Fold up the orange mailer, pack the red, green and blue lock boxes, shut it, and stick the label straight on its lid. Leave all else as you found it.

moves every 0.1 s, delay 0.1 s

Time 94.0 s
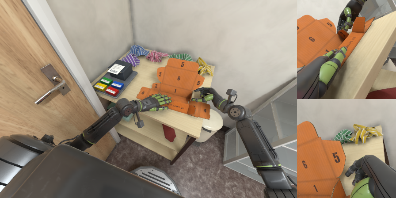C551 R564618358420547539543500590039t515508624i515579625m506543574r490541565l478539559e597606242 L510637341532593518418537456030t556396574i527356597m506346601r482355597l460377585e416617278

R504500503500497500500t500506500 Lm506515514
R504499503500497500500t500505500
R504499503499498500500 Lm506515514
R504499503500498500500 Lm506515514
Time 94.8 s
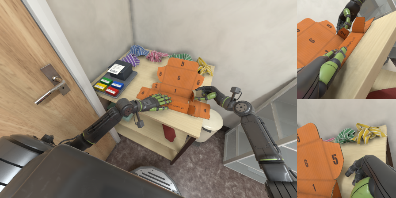C551 R567618360418547532536500593033t515514624i515579625m506543574r490541566l478539559e597604246 L510637341532593518418537456029t556396574i527357597m505346602r482355597l460377585e416617279

R501500501 Li502509509
hold
Lm506515514
Ri500499500
R494499502t500503500i500497500 Lm505515514
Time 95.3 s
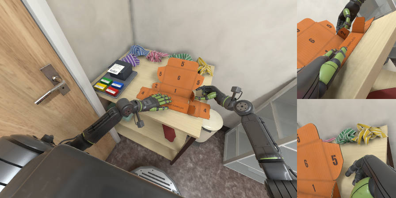C551 R567618360417547531535500594033t515514624i515579625m506543574r490541566l478539559e597604246 L510637341532593518418537456029t556396574i527357597m505347602r482355597l460377585e416617279

R484498505t501510499i501490499m500500498r500500498l501500499
R481498506t501515498i501485498m500500497r500500497l501501497 Li502509509
R485499505t502519497i502482497m500500497r500500497 Lm506515514
R489500504t501513498i501489498m500500497r500500497l501500497 Li502509510
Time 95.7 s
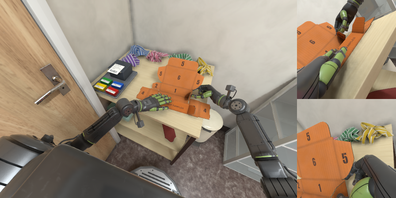C551 R561617362418547531535500594012t516527622i516565624m506543571r490541563l479540557e595604248 L510637341532593518418537456029t556396574i527357597m504347602r482355597l460377585e416617279

R491500503t500504500i500496500m500500497r500500497l500500498
R491501503m500500497r500500497l500500498 Li502508509
R490501503t500497501i499502501m500500497r500500497l500500498
R491502504t501501501i500498500m500500497l500501498 Li502507508
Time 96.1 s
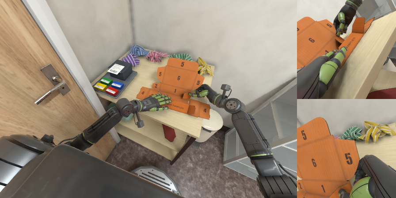C551 R557617363417547531535500594007t515531622i516562624m506543568r490541560l479540554e593605250 L510637341532593518418537456029t556396574i527357597m504347602r482355597l460377585e416617279

R493502504t501502500m500500497r500501498l500501498
R496502503t501508498i501493498 Li502507507
R497502503t501509498i501493498m500501498r500501498l500501499 Li502509508
Rt501510497i501493497l500501499 Li502508507
